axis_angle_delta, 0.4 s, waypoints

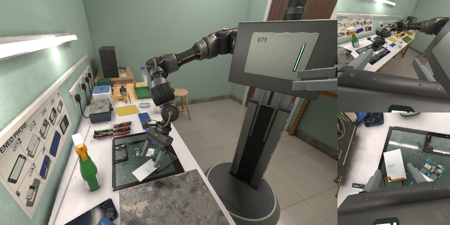R 625 -226 54, 54 0 -84, -1 -100 -1, 72. L 380 124 408, 6 -96 -26, -100 -7 3, 110. Camera 897 156 521, -62 -62 -48, -71 71 0

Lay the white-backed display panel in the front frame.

right position: 0.6 -0.1 0.1; rotation: -0.99 0.11 -0.03 0.2
left position: 0.0 0.0 0.0; rotation: -0.03 -0.13 0.99 0.1
